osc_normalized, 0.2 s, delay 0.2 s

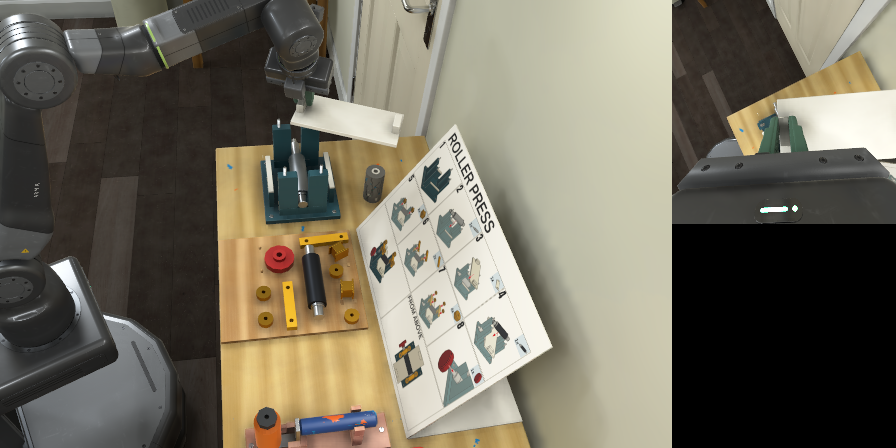R 651 -53 206, 27 31 -91, 71 -70 -3, 13. Base. Camera 198 -833 937, 37 52 -77, 85 -52 5

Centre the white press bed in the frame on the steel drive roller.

[-0.221, 0.002, -0.010, 0.041, -0.050, 0.191, 1.00, 0.000, 0.000, 0.000]
